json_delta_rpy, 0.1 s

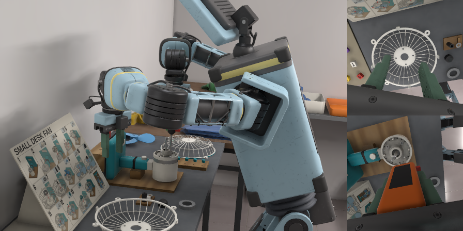R 321 -52 259, 0 -1 -100, -100 0 0, 42. L 432 292 232, 0 0 -100, -43 -90 0, 48. Base. Camera -2 1669 734, 18 -95 -26, -98 -19 5

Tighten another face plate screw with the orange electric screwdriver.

{"right": {"grip": 0.23}}
